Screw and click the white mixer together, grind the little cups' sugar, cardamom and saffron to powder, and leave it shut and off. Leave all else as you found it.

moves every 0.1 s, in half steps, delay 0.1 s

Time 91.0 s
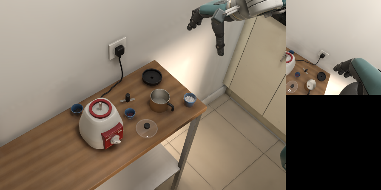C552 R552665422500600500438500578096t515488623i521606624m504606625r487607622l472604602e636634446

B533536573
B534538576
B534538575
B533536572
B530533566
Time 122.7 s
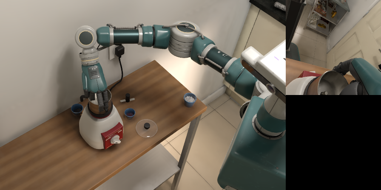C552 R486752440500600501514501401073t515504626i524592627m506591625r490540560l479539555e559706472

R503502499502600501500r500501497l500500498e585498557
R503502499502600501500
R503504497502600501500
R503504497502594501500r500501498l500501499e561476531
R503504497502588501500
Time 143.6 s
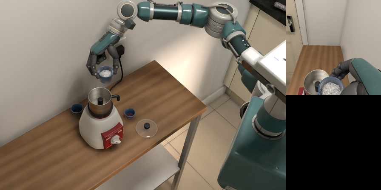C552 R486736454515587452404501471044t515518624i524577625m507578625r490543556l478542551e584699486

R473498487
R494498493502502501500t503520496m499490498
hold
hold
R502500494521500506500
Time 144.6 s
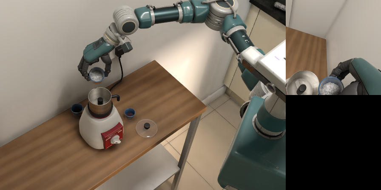C552 R483736452500600504403500475044t516518624i524578625m506577625r490543556l478542551e584687485

R504502480574498519500
R504508478574498521500t500520496
R504510478572500520500e459480479
R506510479568500518500e448488473
R504508480558500517500e448496473
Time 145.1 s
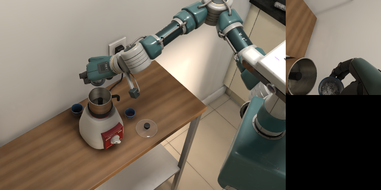C552 R484737450484575564403500475044t516518624i524578625m506577625r490543556l478542551e575681480

R505510483549500513500
R504510484545500511500
R505512483543498511500
R505510483543498511500
R505508483543500511500
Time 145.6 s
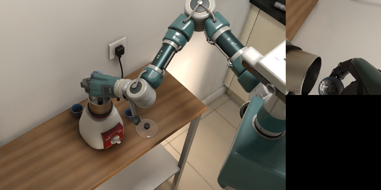C552 R485739447476540588403500474044t516518624i524577625m506577625r490543556l478542551e562683472

R505506483542500513500e451510461
R504504484542500513500e451510457
R503502486541500510500
R504502489536500508500
R503502493522500504500
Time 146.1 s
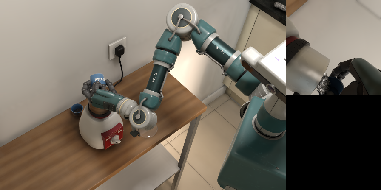C552 R485739444474503596403500474044t516518624i524577625m506577625r490543556l478542551e550686462

hold
Rt499520496
hold
hold
hold
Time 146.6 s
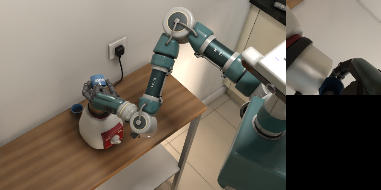C552 R485739444474500597403501474044t514518624i524577625m506578625r490543556l478542551e549686461

hold
hold
hold
R501498503481500494500
R498494510455500489500
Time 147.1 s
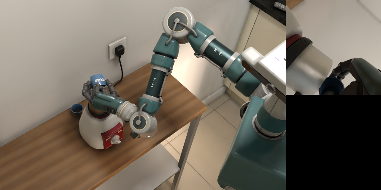C552 R485739444474505596403501474044t514518624i524577625m506578625r490543556l478542551e550686463

R496488520430502481500t502520496e579476568
R497484525413502476500e600472574
R494476526404502475500e609480571
R493472527401500473500e604492558
R492476525400500475500e589516548
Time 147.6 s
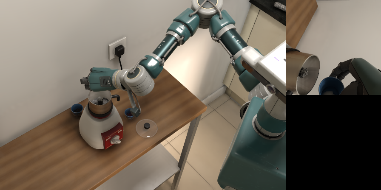C552 R484738450485576563403502475044t515518624i524577625m506578625r490543556l478542551e575681480

R490480524402502476500e561558537
R491490522401502473500e533592526
R497500523401500473500e517588516
R530502523424494480500e533556515
R568500525451488487500e554536517
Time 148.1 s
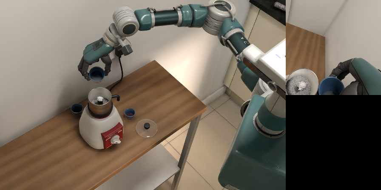C552 R485737454506599484404501473044t515518624i524577625m506578625r490543556l478542551e586698486

R599500527473482492500e578520520
R614510528485478494500
R612536527491476496500
R604560526493476495500
R597574526494476493500
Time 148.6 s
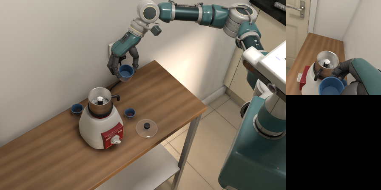C552 R513743462515595471410500455044t515518624i524577625m506578625r490543556l478542551e608703490

R596576523492476493500
R596576523491476494500
R597576526493478495500
R597576526494478493500
R596574525494476493500
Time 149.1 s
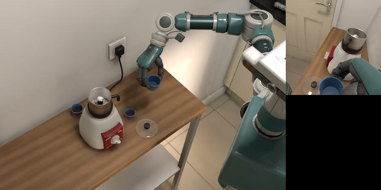C552 R539764470526591469422501438044t515518624i524577625m506578625r490543556l478542551e623708489

R594574524494476493500
R593574526494478493500
R596574525494478493500e517506496
R596574525496476494500e510506497
R584566521496480494500e505508498
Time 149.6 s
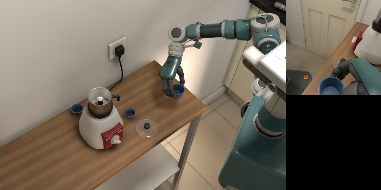C552 R565784477537588470437501422044t515518624i524577625m506578625r490543556l478542551e629709488

R569558517498484495500
R544546509500488496500
R520534504
R506528500
R503528497
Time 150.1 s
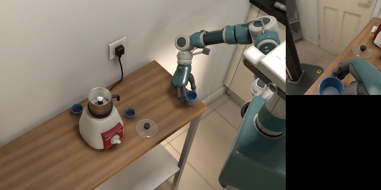C552 R576796480542586472444501417044t515518624i524577625m506578625r490543556l478542551e628713488

R501518496
hold
hold
hold
Rt503520496i499489498m501490498
Rt502516497i499491499m501492499
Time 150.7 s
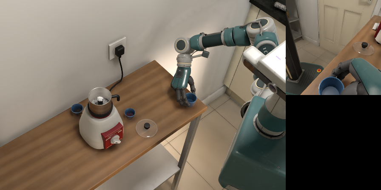C552 R576799480542586473444501417044t515518624i524577625m506578625r490543556l478542551e627714488

Rt501506499i500497499m500497499
Rt499500500i500501500m499500500
Rt499499500i500501500m499501500
R501496496t499499500i500502500m500502500
Rt500498500i500502500m500503500
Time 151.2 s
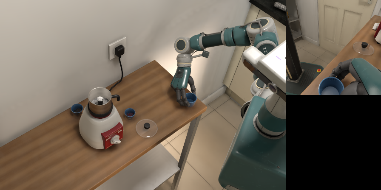C552 R576799480542586473444501417048t514515624i524579625m506579626r490543556l478542551e628714488

R501496498t500494500i500505500m500505500r500500501l500500501
R501494498t501489500i500510500m500510500r500498504l500498504
R501490496t501488500i500510500m500510500r500499503l500499503
R501470496r500498506l501498505
R501450498t500499500i500501500m501500500l500500503
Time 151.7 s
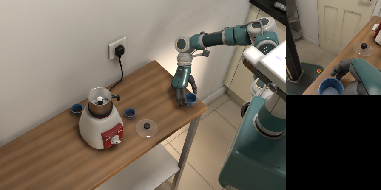C552 R576796480542586473444501417072t515503624i524590625m506591626r490541560l478540554e629712488

R501452498i500498500m500498500r500500504l500500503
R501466496t500503500r500500504l501499504
R497478497t500505500i500495500m500495500l501499503
R491486496i500498500m500498499r500499502
R471478493503502503500t500501500m500499500
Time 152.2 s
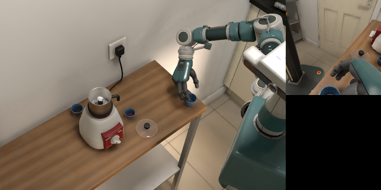C552 R575787480542586473444501417063t515508624i524586625m506586625r490541566l479539560e631709487

R449464488503504508500t500503500i500498500m500498500
R423448482506506513500t500511500i499494500m500494500r500500498l500500498
R405438479507508516500t500502500i500499500m500499500r500500501l501500500
R397432478507508516500t500499500i500501500m501500500r500500501e460496508
R394430479507508516500i500502500m500502500r500500501l500500501e454496508
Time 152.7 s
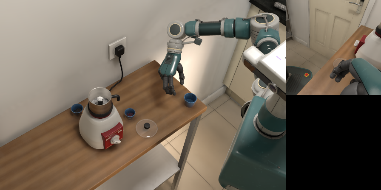C552 R553774477531592475439499421057t515512624i524584625m506584625r490540566l479539559e625709489

R394430479508508518500t500497500e452494507
R397430478508508518500
R397430478509508516500
R397432478509508516500
R395432478509510516500
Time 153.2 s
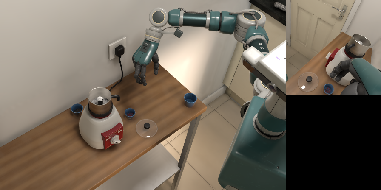C552 R524756472515597480434495425060t515510624i523585625m506584625r490540566l478539560e611707490

R395432478510510517500
R393438477510508517500e428484493
R389448477510508517500e421482488
R385466476509510516500e417490482
R380484476509510516500e409498475
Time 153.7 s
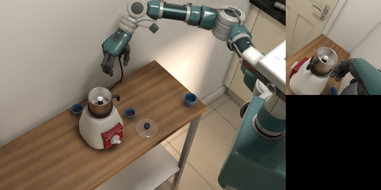C552 R494741467499599488429491430060t515510624i523585625m506584625r490540566l478539560e590704487

R378498475511510515500e407500468
R381508474511510515500e410500462
R399536477511508515500
R423568482510508513500
R459602490505506509500
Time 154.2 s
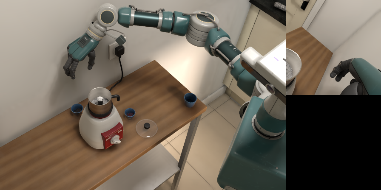C552 R464747462487599497425488435060t515510624i523585625m506584625r490540566l478539560e569706478

R486622497502502505500
R503630499503502503500e497562486
R505624498503502503500e498558484
R503602497e495552481
R501576496e493538480
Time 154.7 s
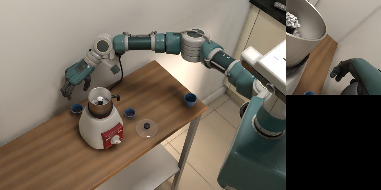C552 R462779462484599499424487436060t515510624i523585625m506584625r490540566l478539560e567721474

R501540496e494522487
R503514497502500501500
hold
hold
R501498496
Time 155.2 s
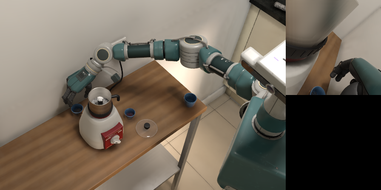C552 R462784462483599500424487436060t515510624i523585625m506584625r490540566l478539560e567724473

hold
R500510496
R499536497
R499556497
R497560497
R497552497t500505500i500495500m500495500
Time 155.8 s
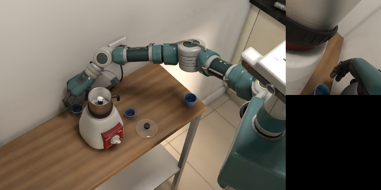C552 R462793462483599500424487436060t515510624i523585625m506584625r490540566l478539560e564729468

R500544496
R501532496t500505500i500495500m500495500
R501514498t500504500i500495500m500495500
Rt500504500i500495500m500495500
R501498496t500504500i500495500m500495500
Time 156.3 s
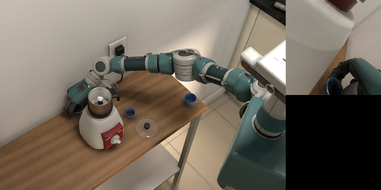C552 R461801462483599500424487436047t515515625i523578625m506578625r490540566l478539560e562733465

Rt500504500i500495500m500495500
Rt500504500i500495500m500495500
Rt500499500i500495500m500499500
Rt500507499i500498499m500498499
Rt501515497i500495499m500494498r500500497l501500497
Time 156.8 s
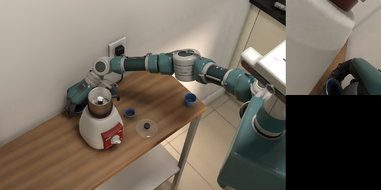C552 R461801462483599500424487436041t515517625i524572626m506573626r490540566l478539560e562733465

Rt502523495i499492498m500491497
Rt502520495i499491498r500500497
Rt501520496i499489498m500489497r500500497l501500497
Rr500500497
R501496496
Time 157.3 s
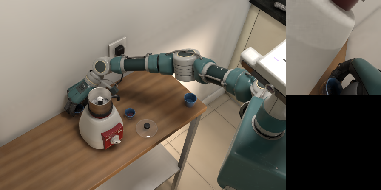C552 R461802462483599500424487436037t515520624i524572625m506573625r490540562l479539556e562733465

Rr500500497l500500498
hold
hold
Rt502521495m499491497r500501498l500501498
R503486497
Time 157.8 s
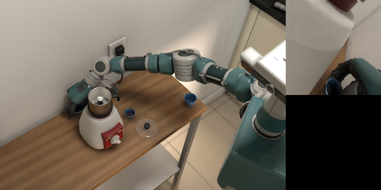C552 R461801462483599500424487436037t515519624i524572625m507572625r490540559l479539553e562733465

R503466497
R503446497r499501499l500501499e509470521
R504430495e511462526
R506416491e517458528
R510406491500498500500r500502499l500501500e516454530
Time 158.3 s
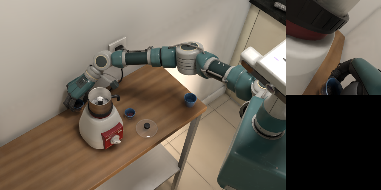C552 R461789462483599500424487436037t515519624i524572625m506572625r490541557l478541551e566725471

R510396491e515450527
R511394489e515452523
R511392489500498500500e510450519
R511392489e507450516
R509394488e506454511
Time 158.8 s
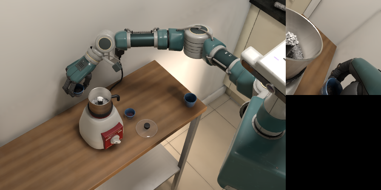C552 R464762460483599500425487435037t515519624i524572625m506572625r490543556l478542551e570711478

R509394488500498500500e503454508
R521406480500496500500e511458511
R544432464500494500500e531470519
R560460453498492499500
R556478456498492499500
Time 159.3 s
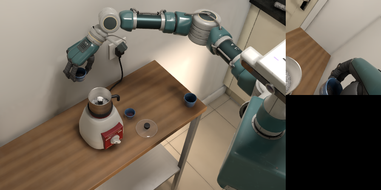C552 R471739454483598499427487433037t515519624i524572625m506572625r490543556l478542551e577702483

R541492467500494500500
R518500481
hold
hold
R501498496
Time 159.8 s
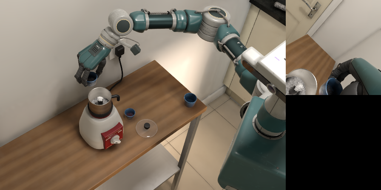C552 R478738449483598498430487430037t515519624i524572625m506572625r490543556l478542551e580702484

hold
R503500497506500507500
R504506495522500520500
R506510491536500534500
R508506490546500546500
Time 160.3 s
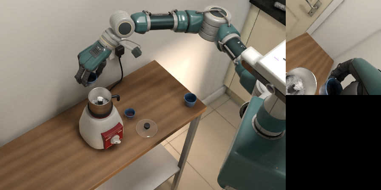C552 R478739449474596509431487429037t515519624i524572625m506572625r490543556l478542551e585702486

R509504488551500550500
R510502487550498548500
R508504486546498546500
R507508488546498546500e527582496
R508508490549500550500e530604488
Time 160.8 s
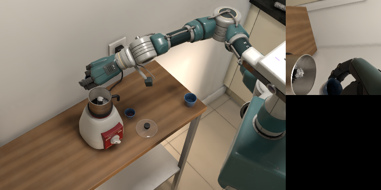C552 R478739448437564544437491423037t516519624i524572625m506572625r490543556l478542551e594711487

R510508491551502550500e532598485
R511506489551500550500
R509504488544500546500
R508502490538500539500
R507500492536500534500
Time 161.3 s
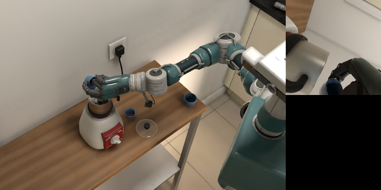C552 R480739446421511560439497420037t516519624i524572625m506572625r490543556l478542551e601734482

R505498493534500533500
R505492493534500533500
R505490493534500533500e516544476
R507486494532500532500e513536477
R506482491532500532500e507528481
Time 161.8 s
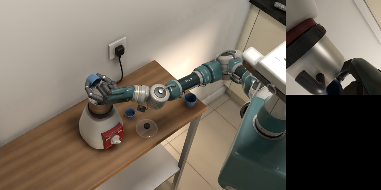C552 R481736445424469557440503420037t516519624i524572625m506572625r490543556l478542551e605746475

R506480491531500530500
R505480493528500526500
R503484493519500518500
R502492494
Rt501521495i498489497m501491498
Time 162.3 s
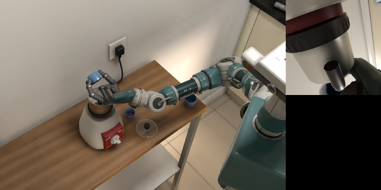C552 R483731443433442547439507421037t516519624i524572625m506572625r490543556l478542551e605749473

hold
hold
hold
hold
R498508499486500486500
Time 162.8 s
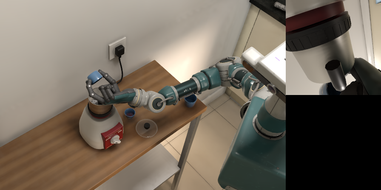C552 R483731443433442547439507421037t516519624i523572625m507572625r490543556l478542551e605749474

R497516501472500472500
R497518501463500464500e502484512
R495514502460500460500e489456528
R492514503458500460500e480442535
R491510505457502457500
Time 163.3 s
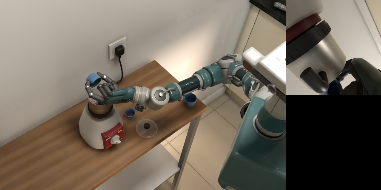C552 R481736445422477558440502420037t516519624i523572625m507572625r490543556l478542551e604742478

R493504506455500452500
R494498504453500451500
R494496504451500450500
R492492503451500450500
R491488505451500450500
